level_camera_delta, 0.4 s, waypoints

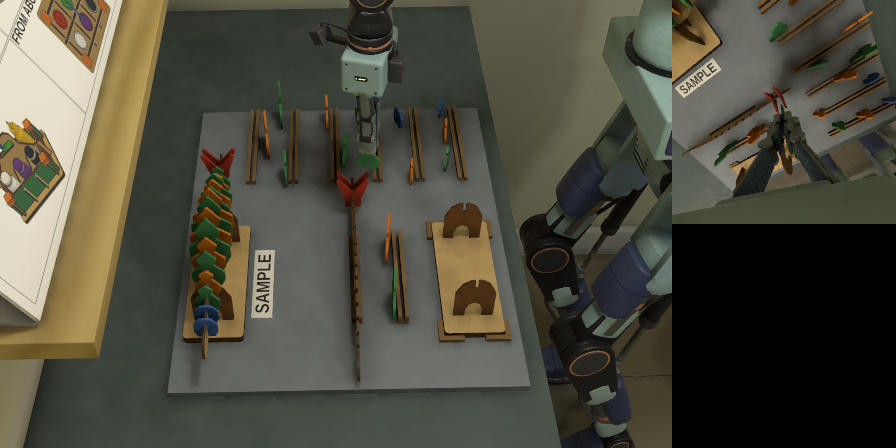R 42 938 1085, 1 100 0, 27 0 96, 3. Base. Camera 1097, -1 72 70, 100 1 0

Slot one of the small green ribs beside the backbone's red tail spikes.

R476521465499469501497
